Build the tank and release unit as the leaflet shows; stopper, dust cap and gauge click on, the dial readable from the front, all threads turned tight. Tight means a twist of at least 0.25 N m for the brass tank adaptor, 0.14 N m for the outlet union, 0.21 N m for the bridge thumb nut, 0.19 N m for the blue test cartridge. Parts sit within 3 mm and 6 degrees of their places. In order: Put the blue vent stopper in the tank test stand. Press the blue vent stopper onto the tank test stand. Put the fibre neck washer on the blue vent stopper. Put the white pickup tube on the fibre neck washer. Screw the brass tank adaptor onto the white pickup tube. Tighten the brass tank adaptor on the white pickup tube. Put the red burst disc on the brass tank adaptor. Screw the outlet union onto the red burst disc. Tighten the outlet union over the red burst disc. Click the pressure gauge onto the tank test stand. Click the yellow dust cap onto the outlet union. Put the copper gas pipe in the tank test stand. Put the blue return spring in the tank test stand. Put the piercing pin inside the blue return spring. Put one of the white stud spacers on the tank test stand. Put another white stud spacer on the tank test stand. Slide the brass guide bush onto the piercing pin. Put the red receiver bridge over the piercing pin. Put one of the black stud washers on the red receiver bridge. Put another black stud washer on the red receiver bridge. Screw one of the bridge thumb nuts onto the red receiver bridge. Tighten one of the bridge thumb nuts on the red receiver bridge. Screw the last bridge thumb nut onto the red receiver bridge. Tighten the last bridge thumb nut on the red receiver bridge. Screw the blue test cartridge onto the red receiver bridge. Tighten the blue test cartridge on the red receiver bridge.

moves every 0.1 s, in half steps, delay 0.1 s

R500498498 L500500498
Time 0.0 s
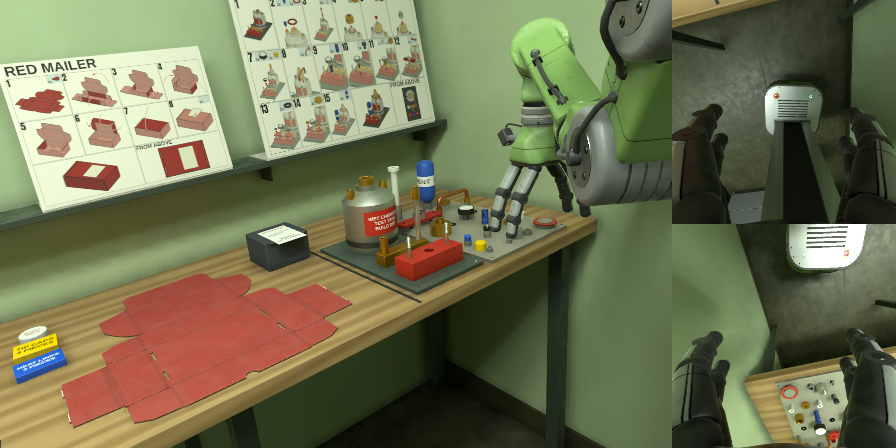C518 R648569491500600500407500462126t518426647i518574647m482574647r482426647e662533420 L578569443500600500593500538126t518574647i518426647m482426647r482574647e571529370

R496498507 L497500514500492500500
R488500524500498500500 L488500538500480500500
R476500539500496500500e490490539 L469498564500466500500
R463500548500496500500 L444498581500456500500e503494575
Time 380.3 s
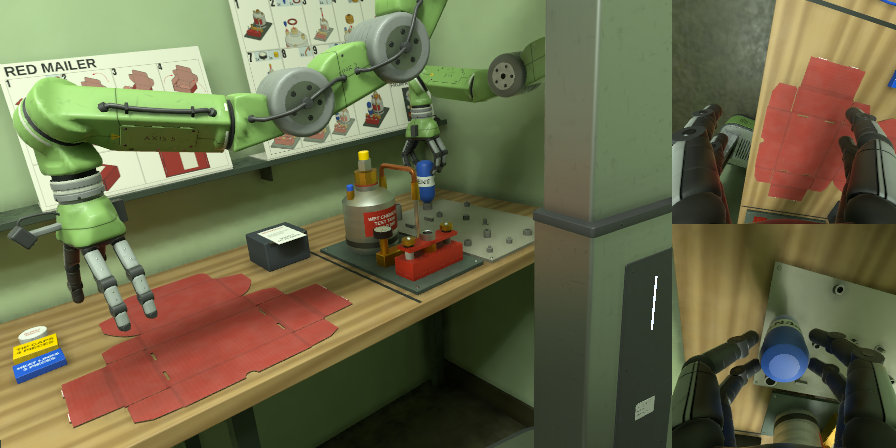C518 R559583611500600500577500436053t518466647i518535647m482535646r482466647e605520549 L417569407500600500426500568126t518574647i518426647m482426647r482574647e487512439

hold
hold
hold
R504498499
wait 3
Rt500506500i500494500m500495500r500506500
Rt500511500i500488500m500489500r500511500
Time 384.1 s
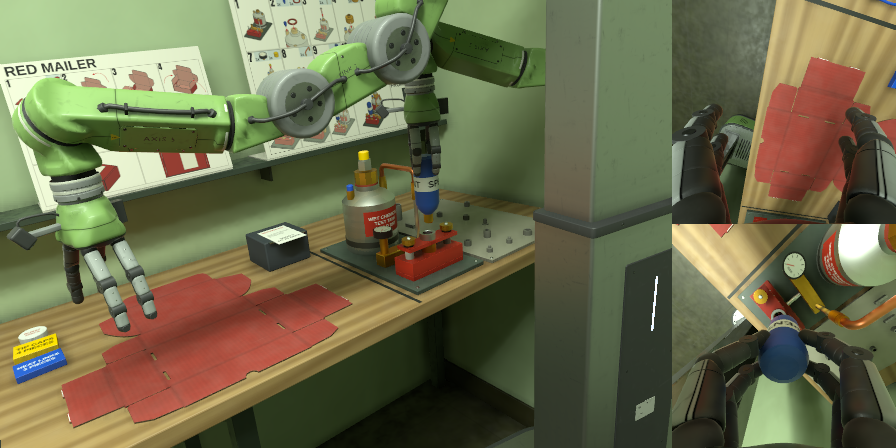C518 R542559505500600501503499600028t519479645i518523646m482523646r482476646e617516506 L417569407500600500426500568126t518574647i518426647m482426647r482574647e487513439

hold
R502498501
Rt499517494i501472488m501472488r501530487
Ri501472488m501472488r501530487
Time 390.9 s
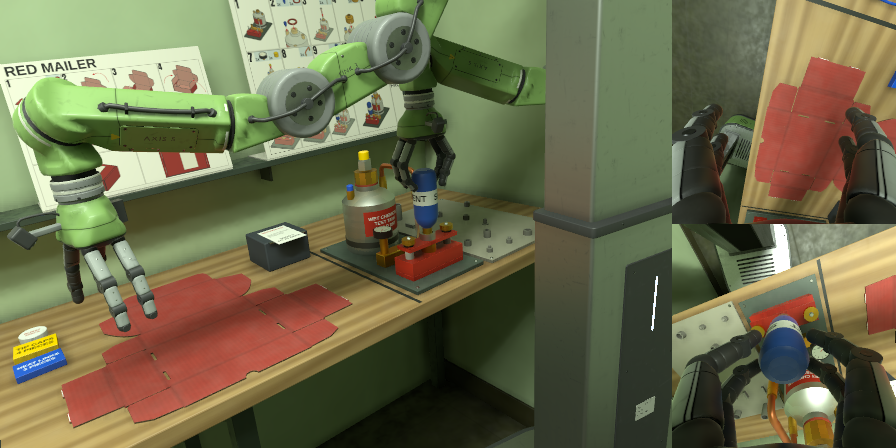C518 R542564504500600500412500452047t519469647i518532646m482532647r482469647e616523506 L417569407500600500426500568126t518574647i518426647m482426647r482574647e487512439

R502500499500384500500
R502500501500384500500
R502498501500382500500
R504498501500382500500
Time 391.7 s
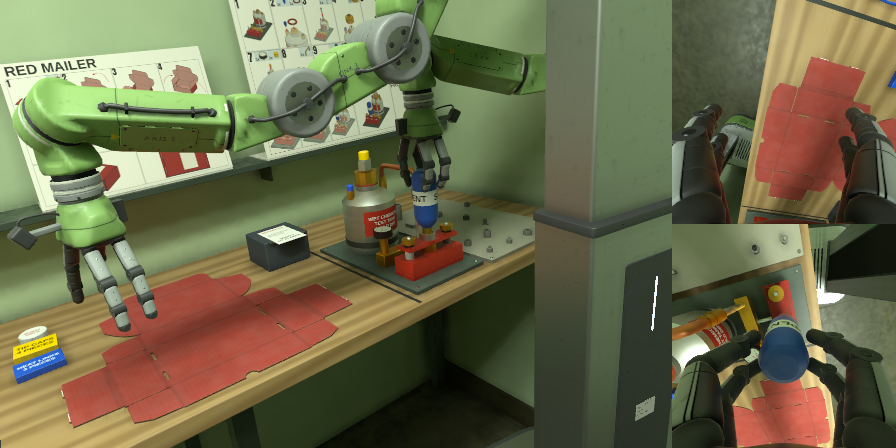C518 R542564504500600500556500417047t519468647i518532646m482532647r482469647e618517506 L417569407500600500426500568126t518574647i518426647m482426647r482574647e487513439

R502500501500384500500e498504499 Le498500499
R502498501499382502500e498502499
R502500501500384500500
R502498501500384500500
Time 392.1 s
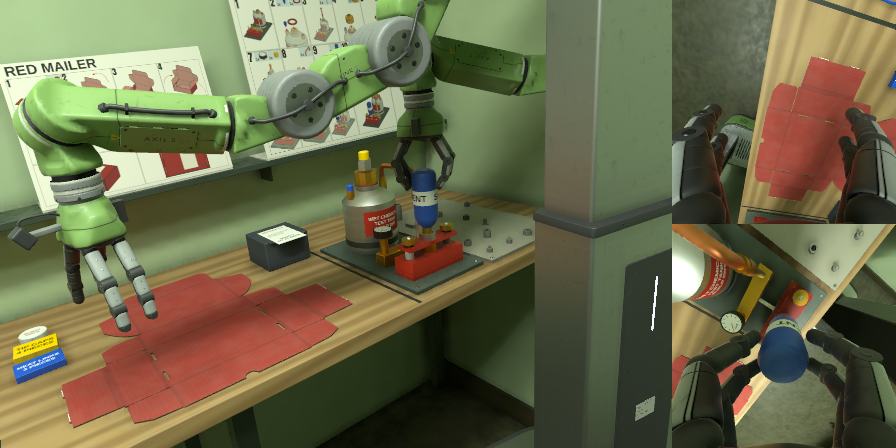C518 R542564505500600500599500485047t519468647i518532646m482532647r482469647e618516506 L417569407500600500426500568126t518574647i518426647m482426647r482574647e487513439

R502500499500384500500
R504500499499384502500
R504500499499382502500
R502498501500382500500
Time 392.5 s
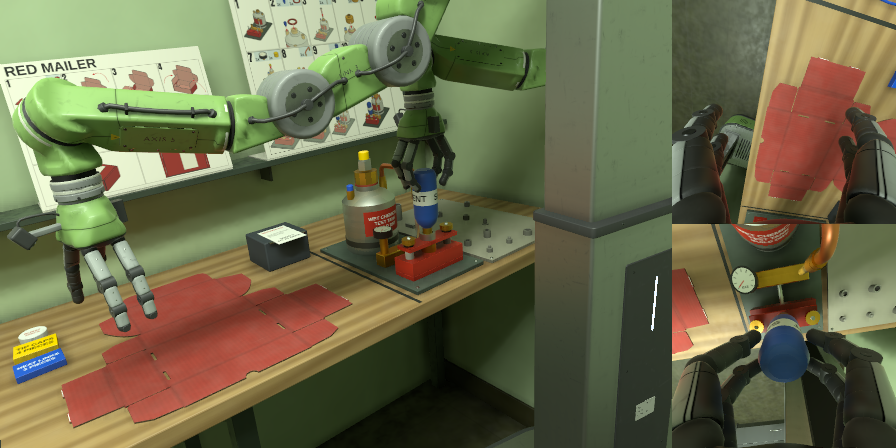C518 R542564504500600500578500562047t519468647i518532646m482532647r482469647e619512506 L417569407500600500426500568126t518574647i518426647m482426647r482574647e487513439

R502498501500384500500
R502498501499384502500
R502500501499384502500
R502500501500384500500
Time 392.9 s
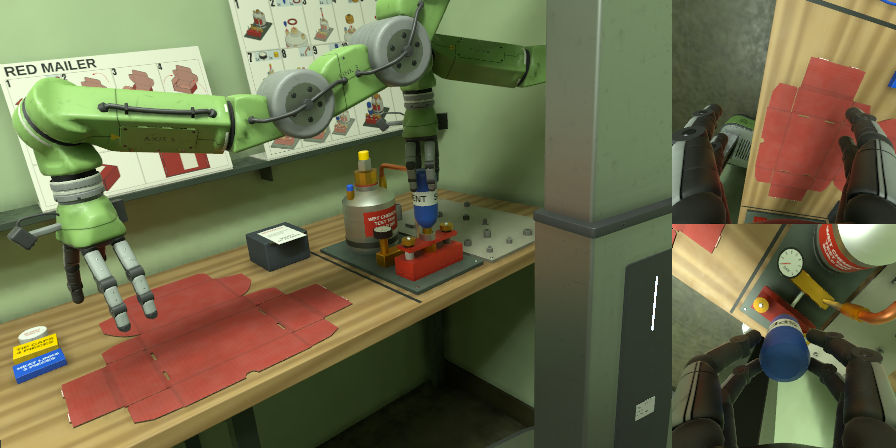C518 R542564504500600500507500600047t519468647i518532646m482532647r482469647e619511506 L417569407500600500426500568126t518574647i518426647m482426647r482574647e487513439

R502500501500384500500
R502500501500416500500
R504498501500460500500
hold
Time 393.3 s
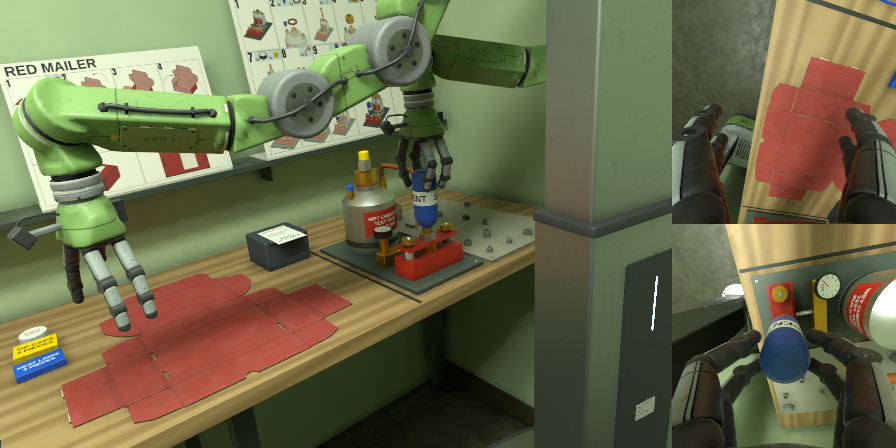C518 R542564504500600500450500587047t519468647i518532646m482532647r482469647e619511506 L417569407500600500426500568126t518574647i518426647m482426647r482574647e487513439

hold
R502500501
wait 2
R502500501
hold
R502500501
R502500501
hold
Rt500504500i500496500m500496500r500504500
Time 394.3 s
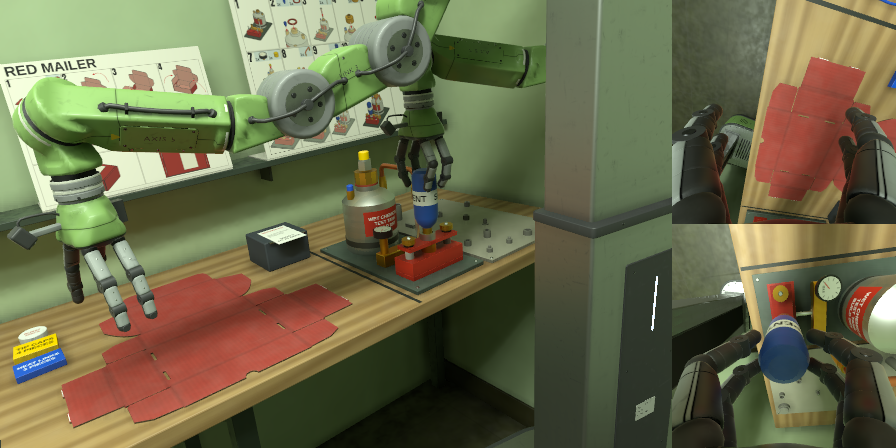C518 R542564505500600500450500587047t519468647i518532646m482532647r482469647e619512506 L417569407500600500426500568126t518574647i518426647m482426647r482574647e487513439

R502500501500502500500t500505500i500491500m500490500r500505500e498510499 Le498496499
R502500501500504500500t500505500i500494500m500495500r500505500e498512499
R502498501499506502500t500505500i500495500m500495500r500505500e498512499
R502498499500506500500t500503500i500499500m500499500r500502500
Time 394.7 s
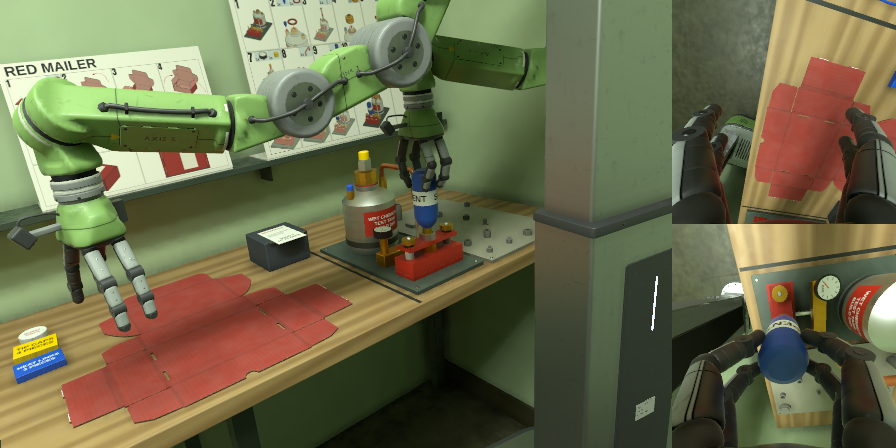C518 R542565505500600500452500588035t519475647i518525646m482526647r482474647e618513506 L417569407500600500426500568126t518574647i518426647m482426647r482574647e487513439

R502498499500504500500t500505498i500492498m500491497r500508497
R502498499500518500500t500511496i500483495m500481494r500518494
R502500501500558500500t500516494i500474490m500472489r500526490
R502498499500596500500r500526490
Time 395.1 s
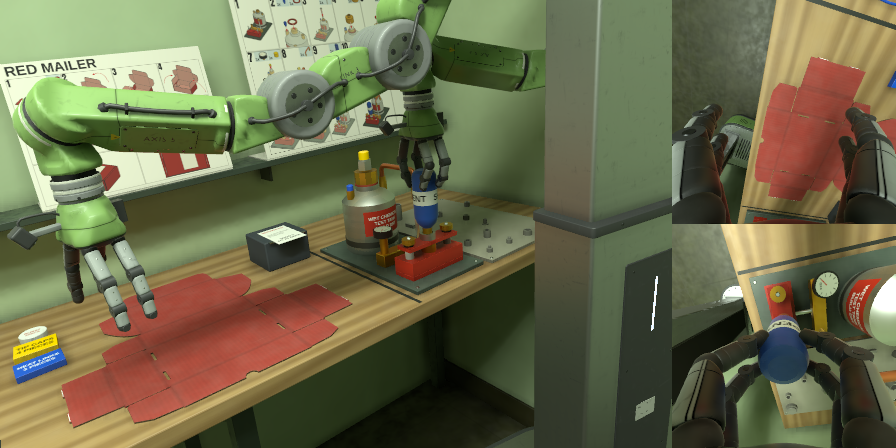C518 R542565505500600500469500595029t519478646i518523646m482523646r482476646e618515506 L417569407500600500426500568126t518574647i518426647m482426647r482574647e487513439

R502498499500612500500
R502498499500616500500
R502498499500616500500
R502498499502618501500
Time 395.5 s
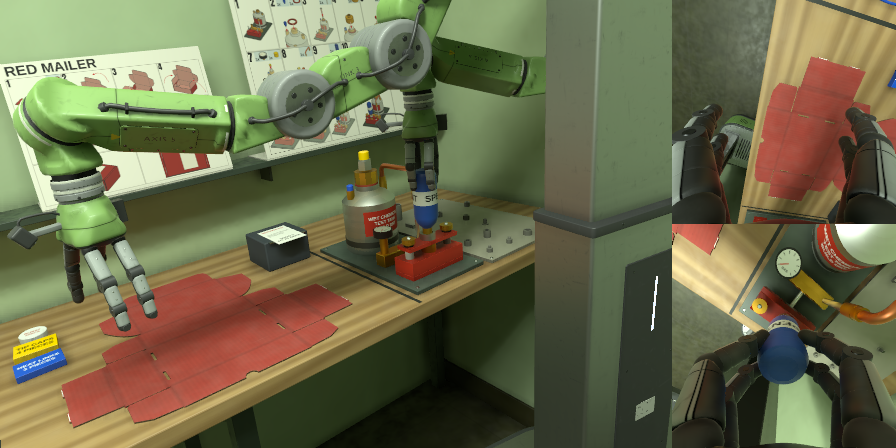C518 R542565505500600500548500588028t519478646i518523646m482523646r482476646e617519506 L417569407500600500426500568126t518574647i518426647m482426647r482574647e487513439

R502498499502616501500
R502498499500616500500
R500498500500616500500
R500498500500618500500
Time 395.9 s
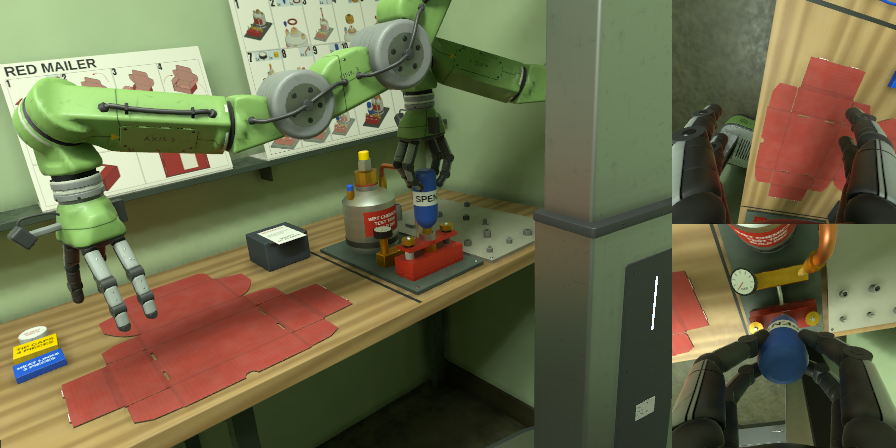C518 R542565505500600500597500524028t519478646i518523646m482523646r482476646e616524506 L417569407500600500426500568126t518574647i518426647m482426647r482574647e487513439

R502498501500616500500e494504500
R502498501500616500500e498494499
R500498500500616500500e498494499
R502498501500616500500e496498499
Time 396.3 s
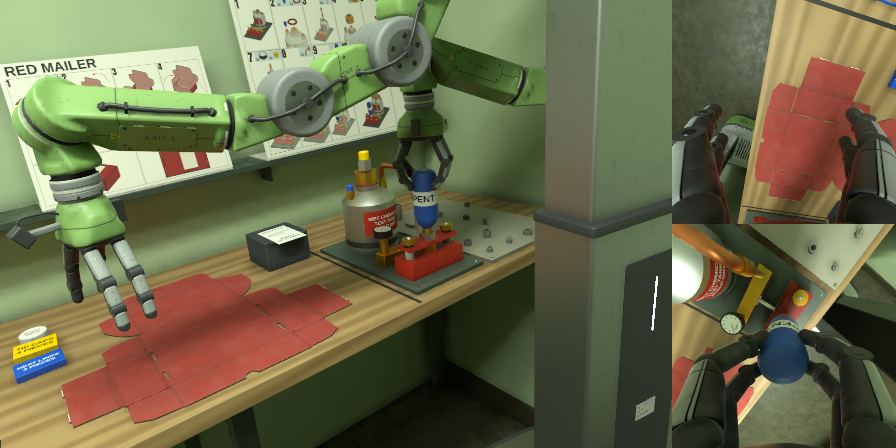C518 R542565504500600500584500445028t519478645i518523646m482523646r482476646e616524506 L417569407500600500426500568126t518574647i518426647m482426647r482574647e487512439

R502498501500616500500e496500499
R502498501500618500500e496498499
R501498502500618500500e496498499
R501498502500616500500
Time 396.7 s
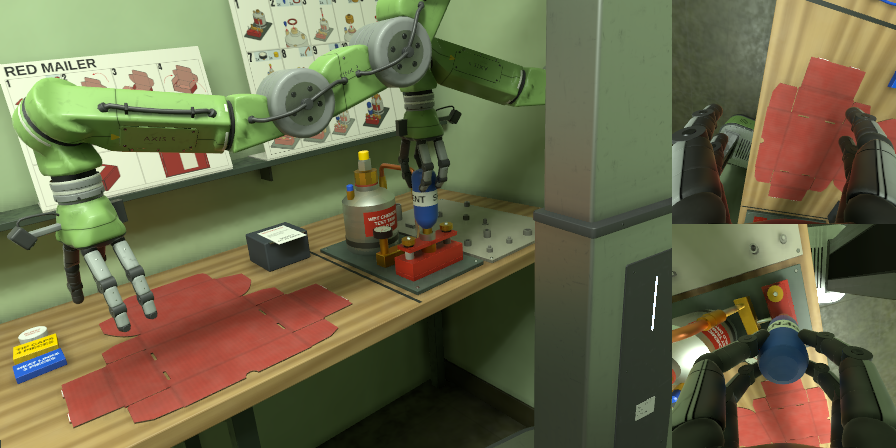C518 R542565504500600500516500401028t519478645i518523646m482523646r482476646e616524506 L417569407500600500426500568126t518574647i518426647m482426647r482574647e487512439

R502498501500616500500e494502500
R504498501500618500500e496498499
R504498501500618500500e498496499
R504498501499616502500e496500499
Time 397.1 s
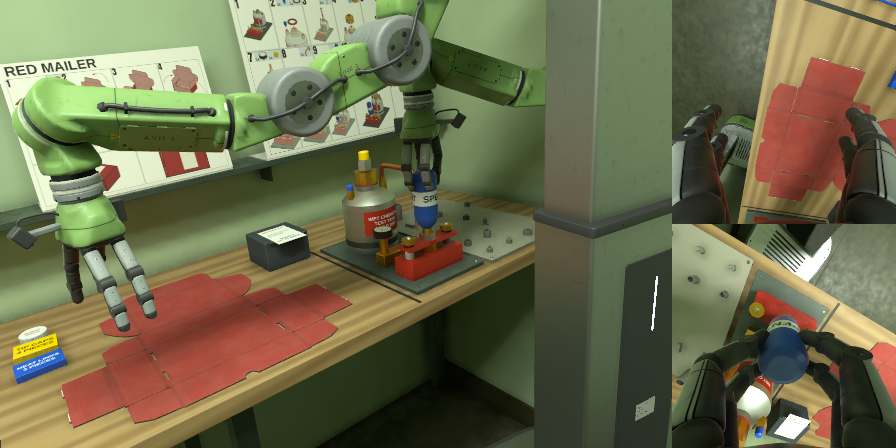C518 R542565504500600500438500421028t519478646i518523646m482523646r482476646e616525506 L417569407500600500426500568126t518574647i518426647m482426647r482574647e487512439

R504498501499616502500e496500499
R504498501499618502500e496498499
R504498501498618499500e496498501
R504498501498616499500e496500501
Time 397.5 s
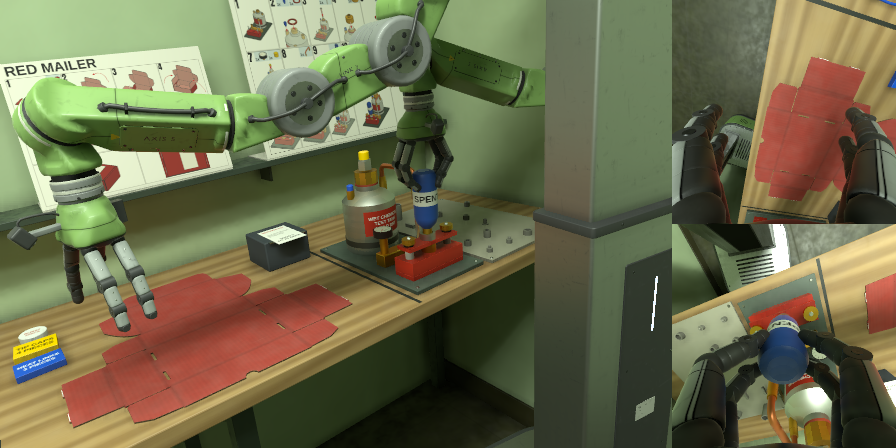C518 R542565505500600500400500492028t519479645i518523646m482523646r482476646e616525506 L417569407500600500426500568126t518574647i518426647m482426647r482574647e487512439

R504498501500616500500
R504498499500616500500
R504498499500618500500
R504498499500604500500
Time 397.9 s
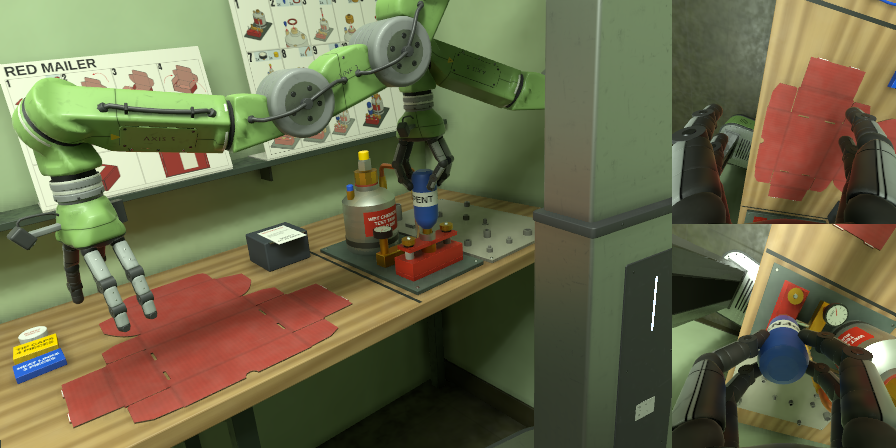C518 R542565505500600500427500568028t519478646i518523646m482523646r482476646e615528506 L417569407500600500426500568126t518574647i518426647m482426647r482574647e487512439

R504498499500562500500
hold
Rt499510497i501481493m501479493r501521493
Ri501481493m501480493r501520493
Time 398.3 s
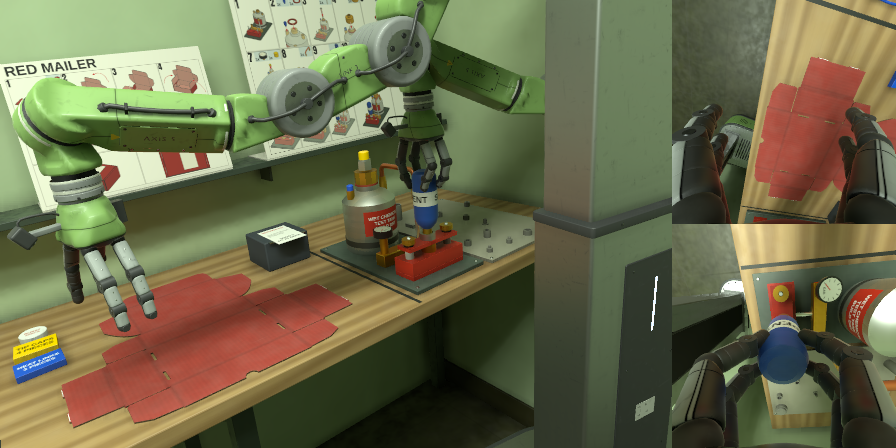C518 R542565505500600500448500585029t519478646i518523646m482524646r482475646e614530506 L417569407500600500426500568126t518574647i518426647m482426647r482574647e487512439

Rt499507498i501487496m501486496r501514496
Rt500502499i500497499m500497499r500504499
R502498499500496500500t501500500i500501500m500501500r500499500
R502498499500494500500t500499500i500501500m500501500r500499500
R502498499500480500500t500498500i500501500m500501500r500499500
R504500499500442500500t500497500i500501500m500502500r500498500
R502500499500404500500t500493500i500505500m500506500r500494500e506478500 Le498500499
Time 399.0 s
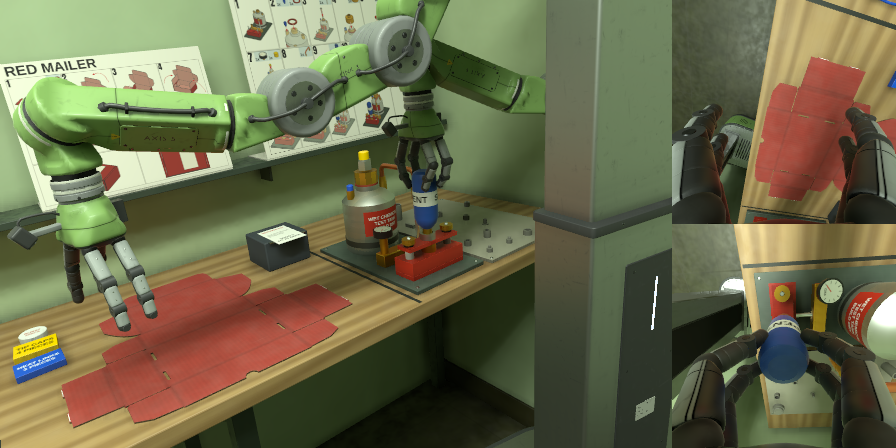C518 R542565505500600500439500579034t519476646i518526646m482526647r482473646e614529506 L417569407500600500426500568126t518574647i518426647m482426647r482574647e487512439

R502500501499386502500t499494500i500506500m500506500
R502498501499384502500t499496500m500504500r500497500
R504500501500384500500i500502500
R502498501502384501500
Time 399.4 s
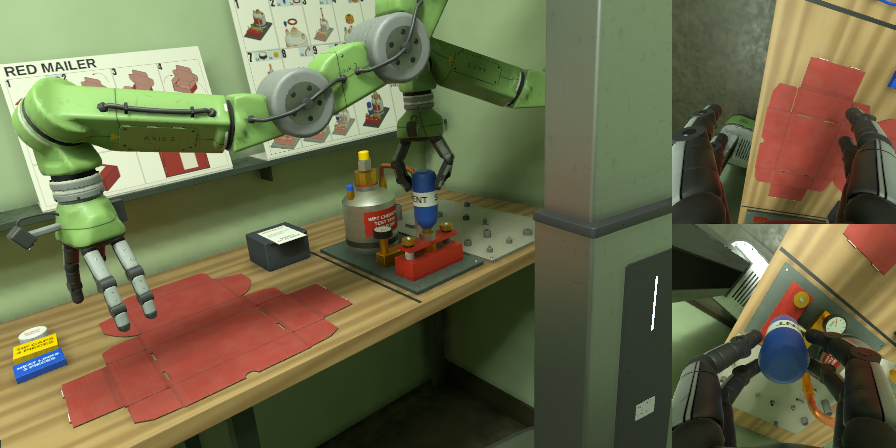C518 R542565505500600500401500512047t519469646i518532646m482532647r482468647e616524506 L417569407500600500426500568126t518574647i518426647m482426647r482574647e487512439

R502500501500382500500
R502498501500384500500t500499501
R502500501500384500500
R502498499499384502500
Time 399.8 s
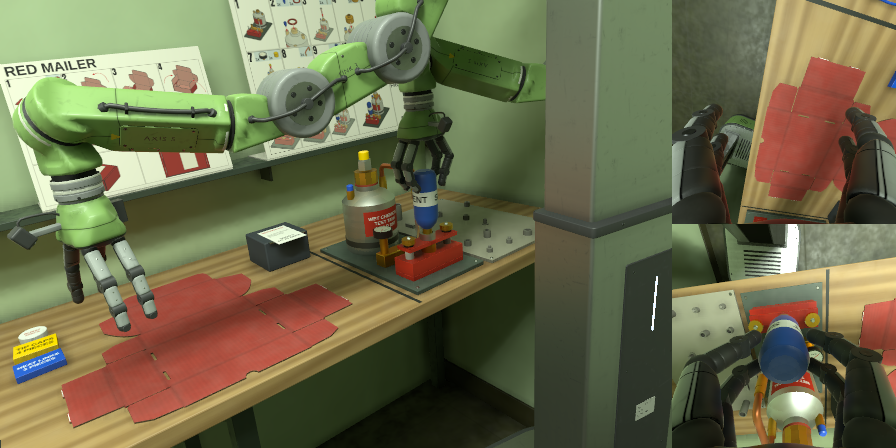C518 R542565505500600500424500435048t519469647i518532646m482532647r482468647e617521506 L417569407500600500426500568126t518574647i518426647m482426647r482574647e487512439

R504498499500384500500
R502498501500384500500
R502500501500384500500e498492499
R502500501499384502500e498504499
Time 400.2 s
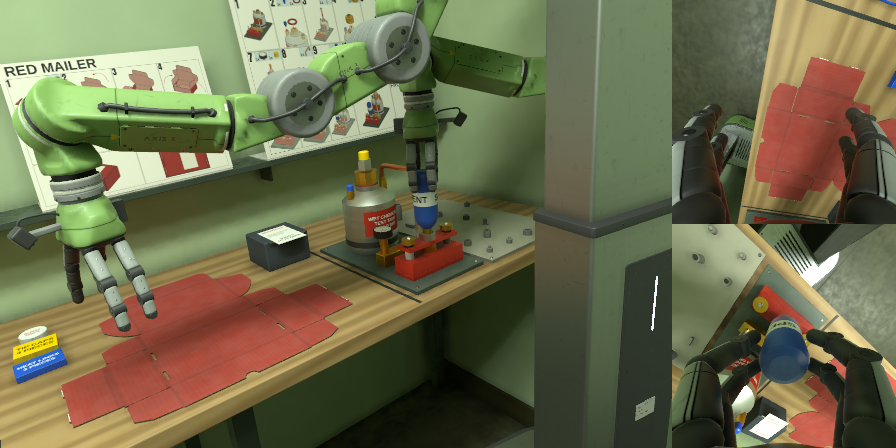C518 R542565505500600500497500400048t519468647i518532646m482532647r482468647e618517506 L417569407500600500426500568126t518574647i518426647m482426647r482574647e487513439

R502500499500384500500
R502498501502382501500e498496499
R502498501500382500500e498500499
R504500499500384500500
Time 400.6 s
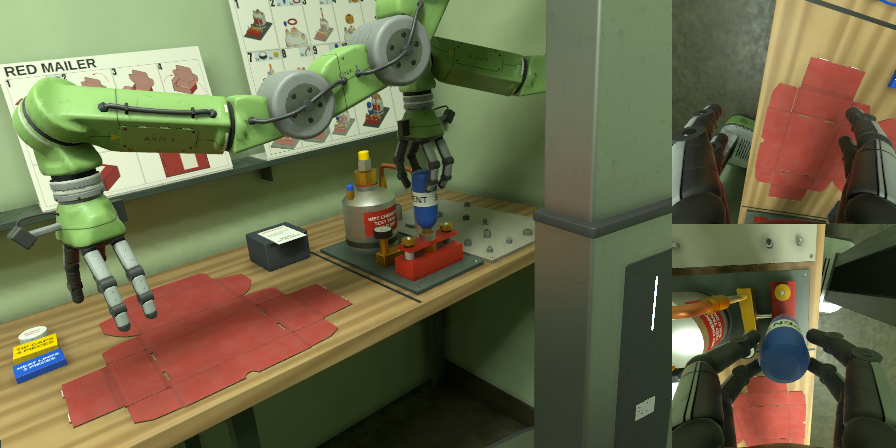C518 R542565505500600500572500430048t519468647i518532646m482532647r482468647e618518506 L417569407500600500426500568126t518574647i518426647m482426647r482574647e487513439

R502498501500384500500e498502499 Le498496499
R502498501500384500500
R502500501500382500500e498502499 Le498496499
R504500499499382502500e500502500
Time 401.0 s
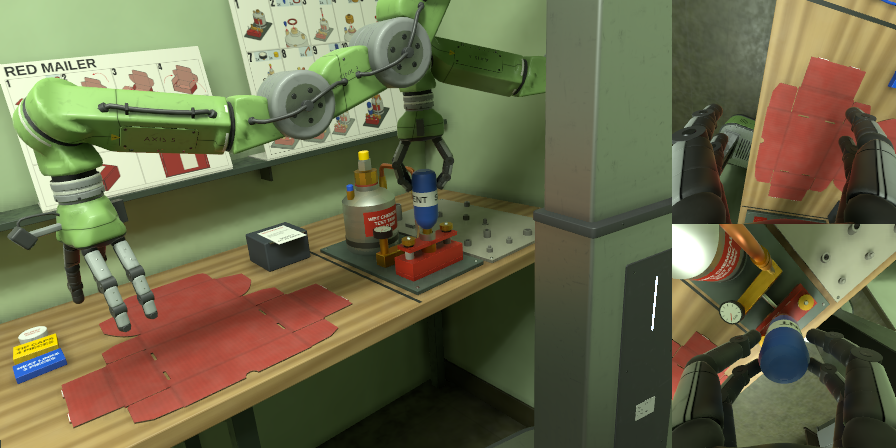C518 R542565505500600500600500505048t519468647i518532646m482532647r482468647e618517506 L417569407500600500426500568126t518574647i518426647m482426647r482574647e487513439

R502500499499384502500e498504499
R502498501500384500500e498500499
R502498501500384500500e496500499
R502500501500384500500e498500499
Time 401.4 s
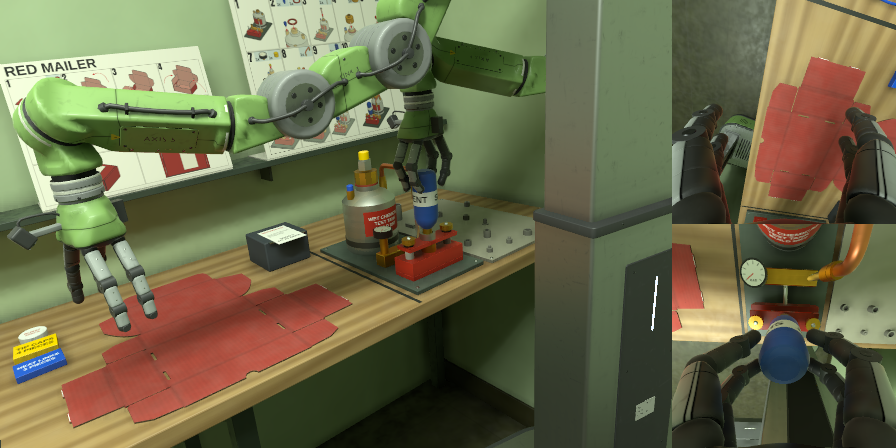C518 R542565505500600500563500577048t519468647i518532646m482532647r482468647e618517506 L417569407500600500426500568126t518574647i518426647m482426647r482574647e487513439

R502500501500382500500e498498499
R502498501500382500500e498496499
R502498501499384502500
R504500501500398500500e500492500
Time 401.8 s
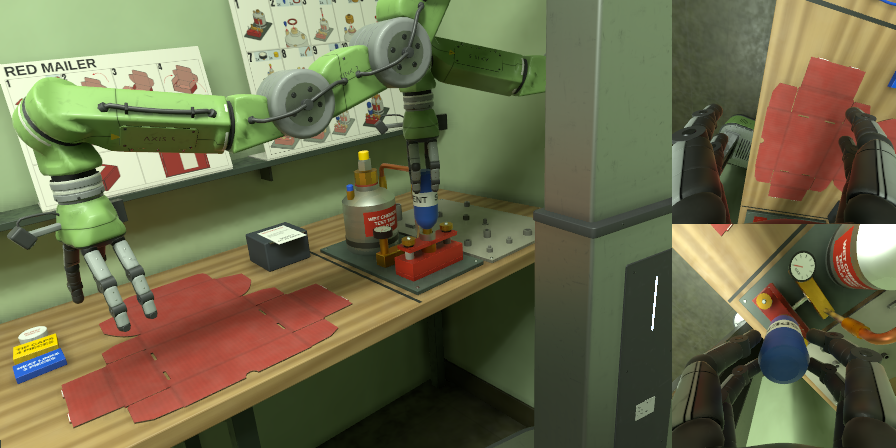C518 R542565505500600500486500599048t519468647i518532646m482532647r482468647e618516506 L417569407500600500426500568126t518574647i518426647m482426647r482574647e487513439

R504500499500438500500
hold
hold
R502500501500502500500t500502500i500499500m500499500r500501500
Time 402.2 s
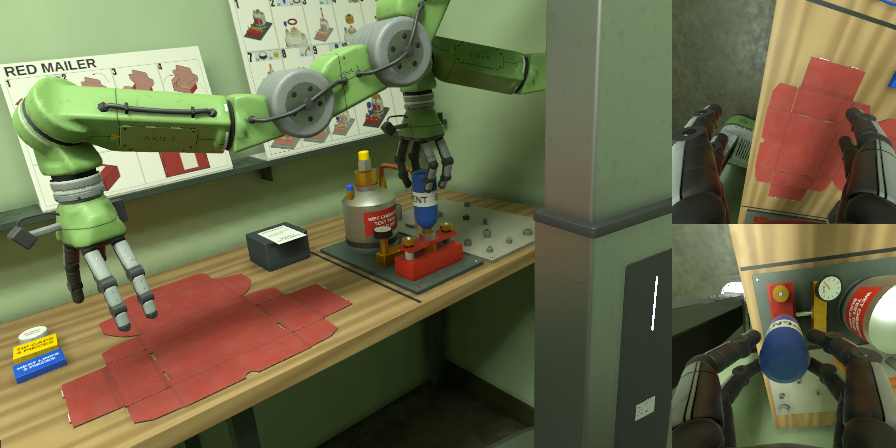C518 R542565505500600500450500587048t519468647i518532646m482532647r482468647e618516506 L417569407500600500426500568126t518574647i518426647m482426647r482574647e487513439

R502500501500504500500t500506500i500493500m500495500r500507500
R502500501500506500500i500490500r500510500
R502498501500506500500t500506500i500495500m500495500r500505500
R502498501500506500500t500505500i500499500m500495500r500505500
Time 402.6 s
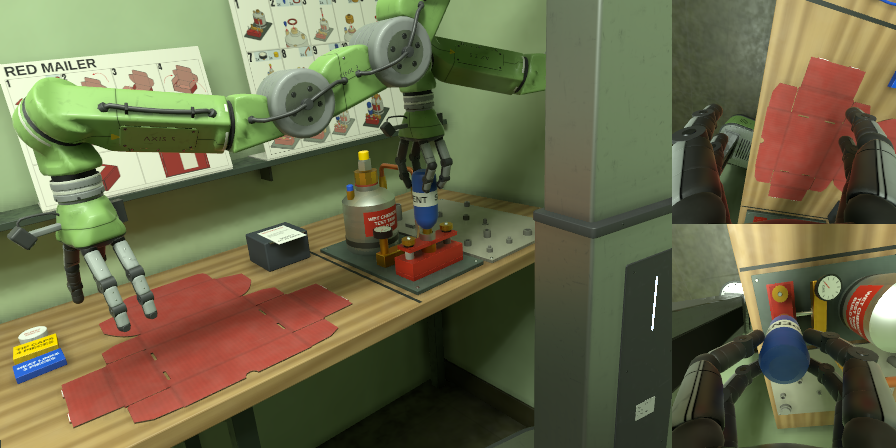C518 R542565505500600500453500588036t519474647i518526647m482528647r482475647e618516506 L417569407500600500426500568126t518574647i518426647m482426647r482574647e487513439

R502498501500512500500i500501500m500495500r500500499
R502500501500548500500t500504498i500493498m500494498r500506498
R502500501499588502500t500511496i500482495m500484495r500517495
R502500501499612502500t500517494i500474491m500475491r500526491
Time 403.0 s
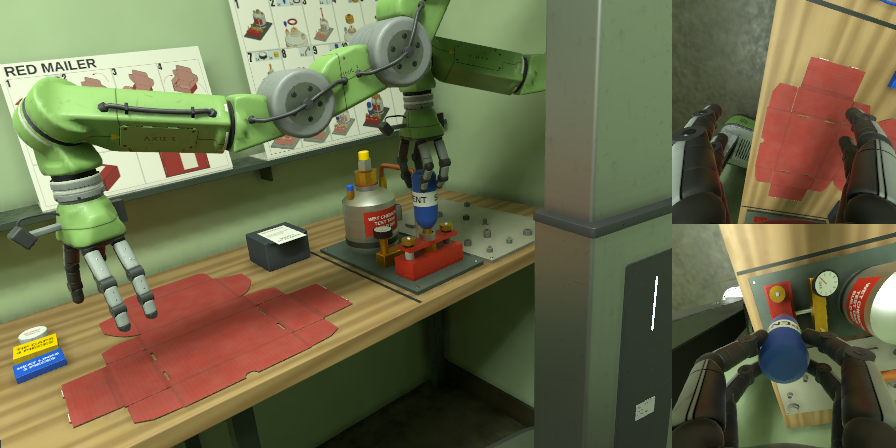C518 R542565505500600500474500597032t519477646i518525646m482525647r482475646e618518506 L417569407500600500426500568126t518574647i518426647m482426647r482574647e487513439

R502498499500616500500t500518493i500474490m500474490r500527490
R502498499500618500500
R502498501500618500500t499515494i500477491m500477491r500524491
R502498501500616500500t499514495m500478492r500523492
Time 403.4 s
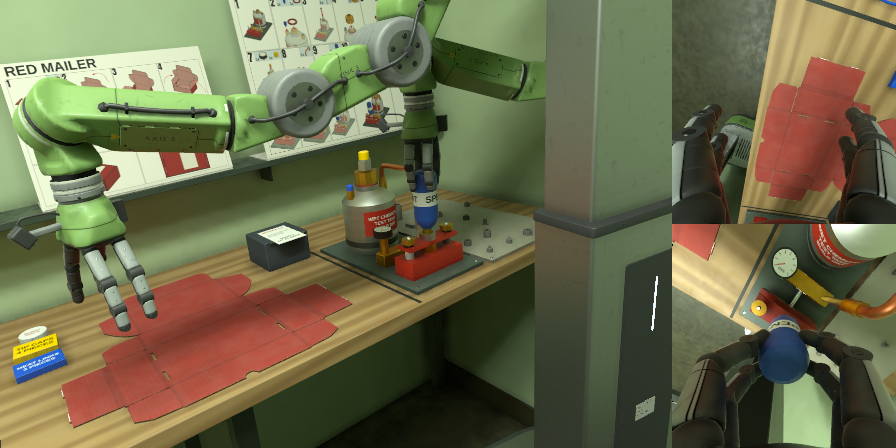C518 R542565505500600500553500585028t519479646i518523646m482524646r482477646e617522506 L417569407500600500426500568126t518574647i518426647m482426647r482574647e487513439

R502498501500616500500i500478492r500522492
R502498501500616500500e494508500
R502498501500616500500t500514495i500479492m500479492
R502498501500616500500t500513495e496496499 Le498498499
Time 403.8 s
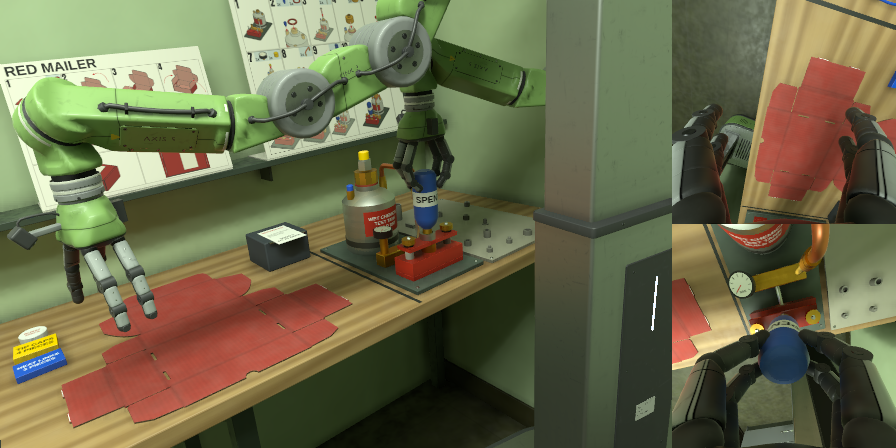C518 R542565505500600500598500518029t519479646i518523646m482524646r482477646e616525506 L417569407500600500426500568126t518574647i518426647m482426647r482574647e487512439

R502498501500618500500e496496499
R502498501500616500500e494496498
R502498501500616500500e494500498
R502498501500616500500e496498499
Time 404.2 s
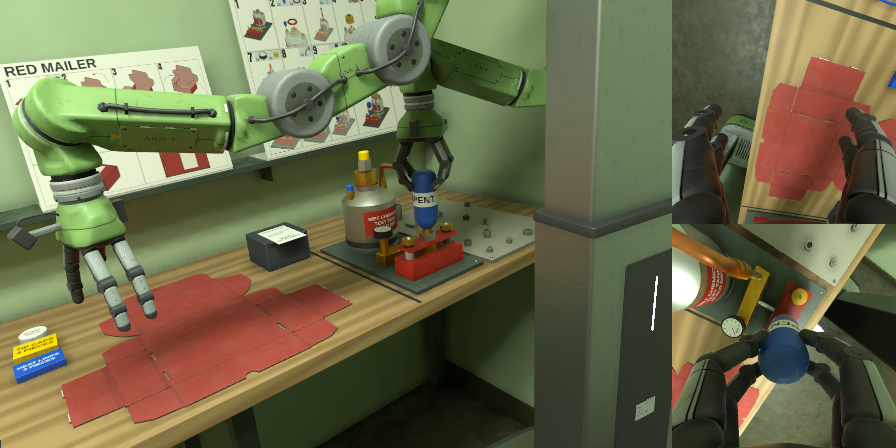C518 R542565505500600500580500440029t519479646i518523646m482524646r482477646e616525506 L417569407500600500426500568126t518574647i518426647m482426647r482574647e487513439

R502498501500616500500e496498499
R502498501500618500500e496500499
R502498501500618500500e496500499
R504498501500618500500e498498499
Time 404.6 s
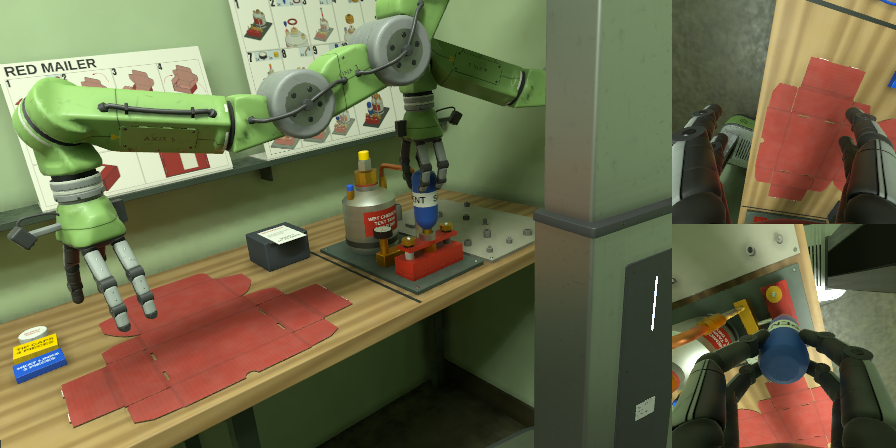C518 R542565505500600500510500400029t519479646i518523646m482524646r482477646e616525506 L417569407500600500426500568126t518574647i518426647m482426647r482574647e487513439

R504498501500616500500e496498499
R502498501499616502500e498498499
R504498501499616502500e498500499
R504498501498616501500e498498499
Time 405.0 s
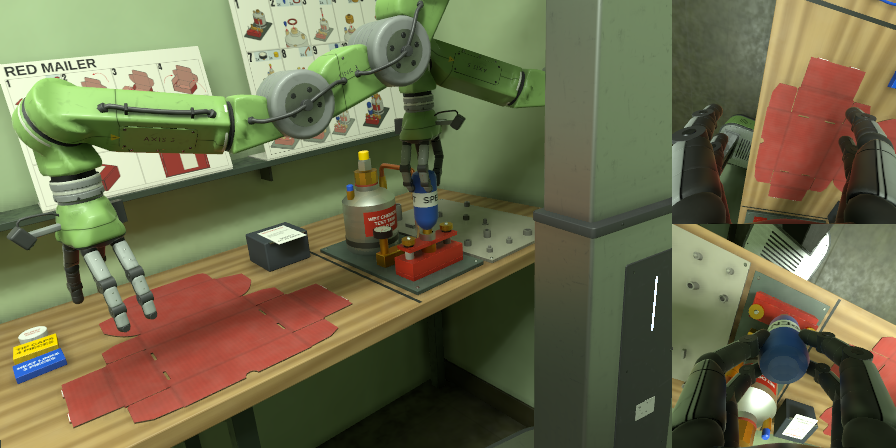C518 R542565505500600500434500425029t519479646i518523646m482524646r482477646e616525506 L417569407500600500426500568126t518574647i518426647m482426647r482574647e487513439

R502498501498616499500e496498501
R502498501500618500500e496500499
R502498499500618500500e496502499
R504498499500616500500
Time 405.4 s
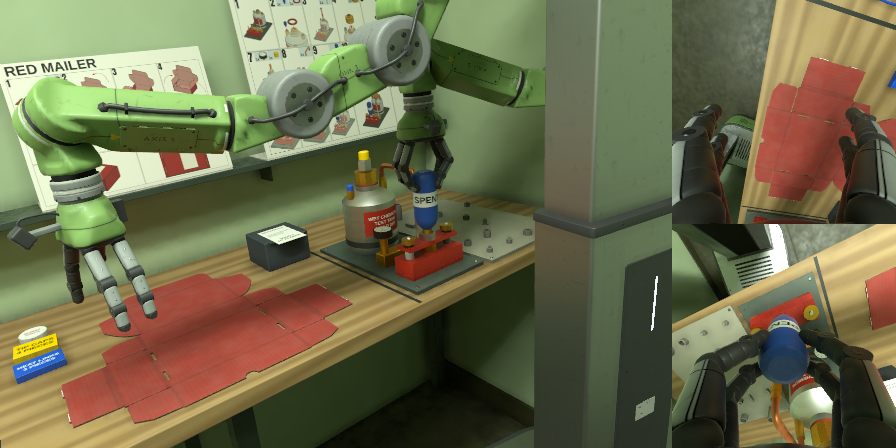C518 R542565505500600500400500499029t519479646i518523646m482524646r482477646e616525506 L417569407500600500426500568126t518574647i518426647m482426647r482574647e487513439

R502498501500616500500t499514495i501478492m501478492r501523492
R502498501500616500500
R504498499499608502500
R502498499499570502500
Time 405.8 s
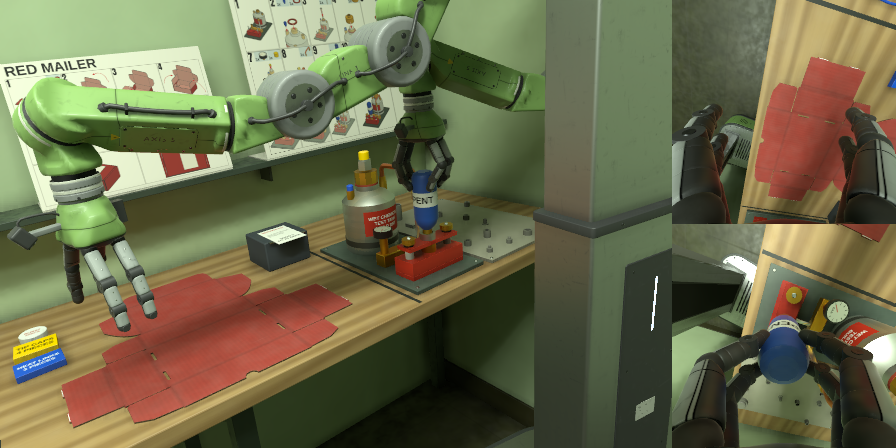C518 R542566505500600500431500572029t519479646i518523646m482524646r482477646e615529506 L417569407500600500426500568126t518574647i518426647m482426647r482574647e487513439

R502498501500528500500
hold
hold
Rt499510497i501483495m501484495r501517495
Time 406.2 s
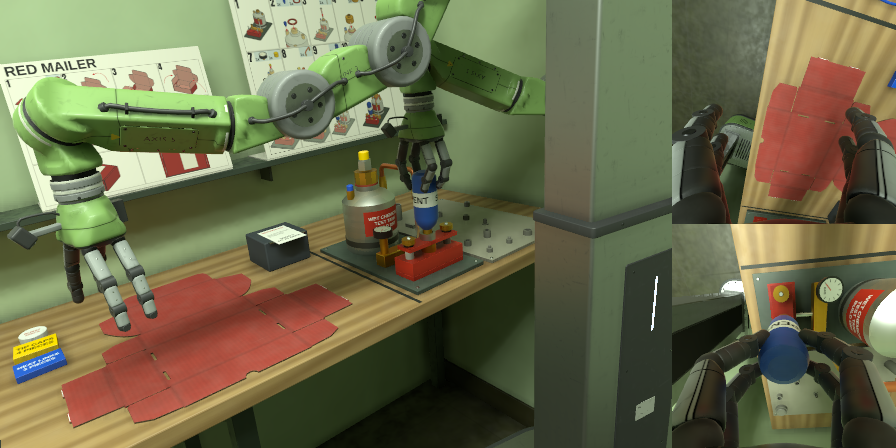C518 R542566505500600500448500585029t519479646i518523646m482524646r482477646e614530506 L417569407500600500426500568126t518574647i518426647m482426647r482574647e487513439

R502498499500496500500t500503499i500494499m500494499r500506499
R502498499500494500500t500499500i500501500m500501500r500499500
R502498499500488500500t500499500i500501500
R502500499500452500500t500498500i500501500m500501500r500499500
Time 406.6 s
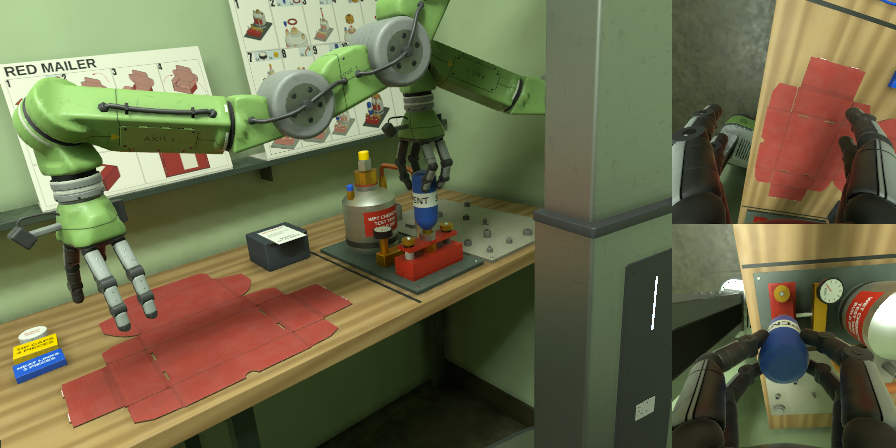C518 R542565505500600500444500583033t519477646i518525647m482526647r482474647e614530506 L417569407500600500426500568126t518574647i518426647m482426647r482574647e487513439

R504500501500412500500t500498500i500501500m500502500r500499500e506480500 Le498500499
R504498501499390502500t500493500i500505500m500505500r500495500
R502498501499386502500t499492500i500506500m500506500r500494500
R502500501502386501500t499492500r500496500
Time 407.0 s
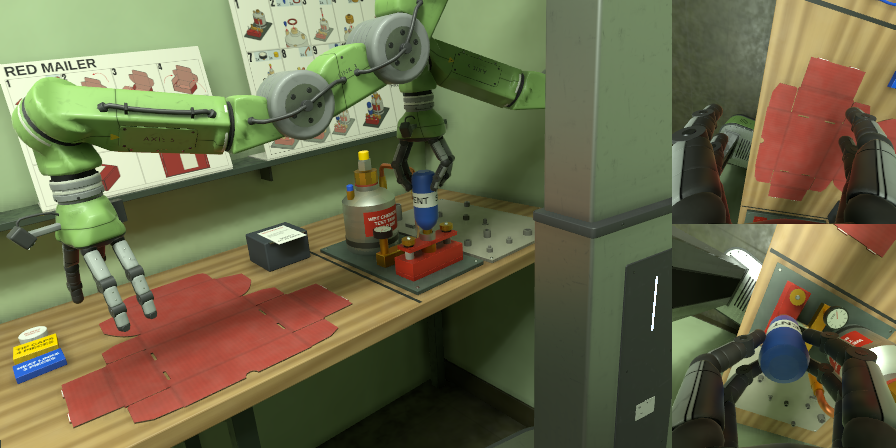C518 R542565505500600500404500527044t519470646i518530647m482530647r482470647e616526506 L417569407500600500426500568126t518574647i518426647m482426647r482574647e487513439

R502500501502386501500t500498500i500502500m500501500
R504500501500386500500
R502500501500386500500
R502500499500386500500t500501500
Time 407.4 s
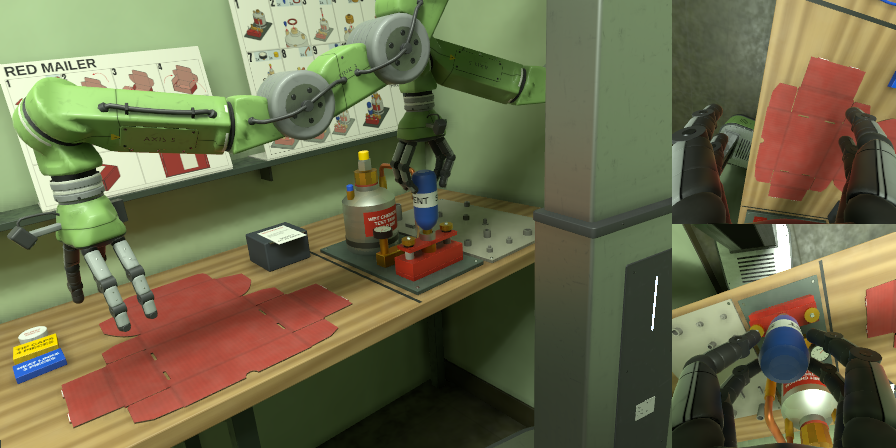C518 R542565505500600500414500449048t519468646i518532647m482532647r482468647e617522506 L417569407500600500426500568126t518574647i518426647m482426647r482574647e487513439

R502498499500394500500
R504498499500432500500
R502498501500472500500e500484500 Le498500499
hold
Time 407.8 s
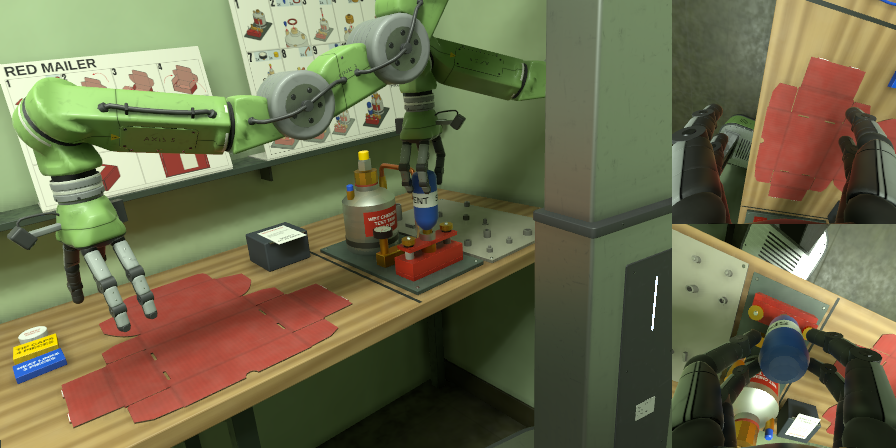C518 R542565505500600500450500413047t519469646i518532647m482532647r482468647e618519506 L417569407500600500426500568126t518574647i518426647m482426647r482574647e487513439

hold
hold
R502500501500502500500t500502500i500497500m500497500r500503500
R502500501500504500500t500508500i500495500m500495500r500506500
R502498501500506500500t500505500i500495500m500495500
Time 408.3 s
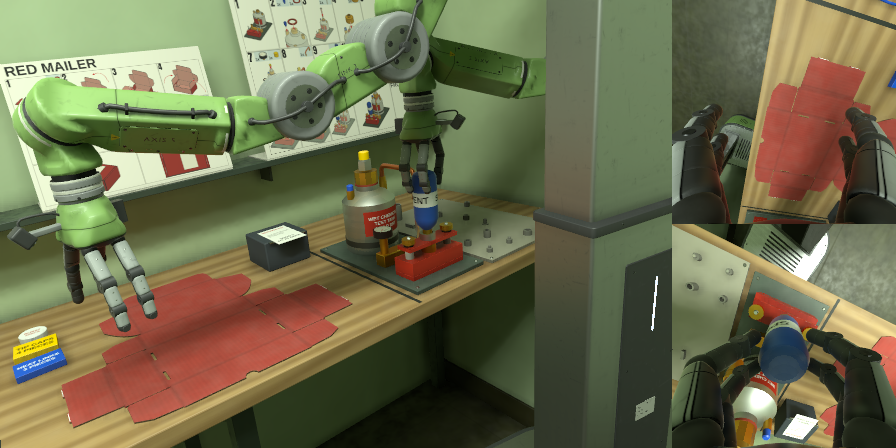C518 R542565505500600500449500414045t519470646i518531647m482530647r482470647e617519506 L417569407500600500426500568126t518574647i518426647m482426647r482574647e487513439

R502498499500506500500t500505500i500495500m500495500r500506500
R502498499499506502500t500499500i500495500m500495500r500505500
R502500499499510502500t500501499i500498499m500498499r500502499
R504500501500532500500t500509498i500490497m500489497r500512497
